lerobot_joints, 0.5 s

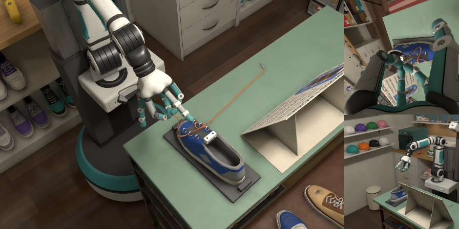R joints 10 -13 106 7 52 -124, 565 -67 228, 59 -1 -81, -29 93 -22, 3, tips 0 -8 134, 94 -31 142, 7 9 135, -6 7 134, -98 -32 141. Torso joints 450. Base. Camera 1087 -420 1114, -48 33 -81, 66 75 -8
{"j1.pos": 10.5, "j2.pos": -13.4, "j3.pos": 105.8, "j4.pos": 7.3, "j5.pos": 51.8, "j6.pos": -124.4, "grip.pos": 2, "thumb_x.pos": 0.0, "thumb_y.pos": -8.0, "thumb_z.pos": 133.5, "index_x.pos": 93.9, "index_y.pos": -30.5, "index_z.pos": 142.3, "middle_x.pos": 6.8, "middle_y.pos": 8.6, "middle_z.pos": 134.7, "ring_x.pos": -6.0, "ring_y.pos": 7.1, "ring_z.pos": 133.7, "little_x.pos": -98.1, "little_y.pos": -31.9, "little_z.pos": 141.2, "t1.pos": 450.2, "forward.pos": 0.0, "left.pos": 0.0, "turn_left.pos": 0.0}

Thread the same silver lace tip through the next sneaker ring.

{"j1.pos": -9.0, "j2.pos": -10.6, "j3.pos": 100.3, "j4.pos": -7.9, "j5.pos": 50.3, "j6.pos": -105.7, "grip.pos": 0, "thumb_x.pos": 0.0, "thumb_y.pos": -2.7, "thumb_z.pos": 130.0, "index_x.pos": 94.0, "index_y.pos": -30.4, "index_z.pos": 142.2, "middle_x.pos": 2.8, "middle_y.pos": 3.2, "middle_z.pos": 130.5, "ring_x.pos": -2.6, "ring_y.pos": 3.5, "ring_z.pos": 129.9, "little_x.pos": -101.0, "little_y.pos": -33.0, "little_z.pos": 138.6, "t1.pos": 450.1, "forward.pos": 0.0, "left.pos": 0.1, "turn_left.pos": 0.0}
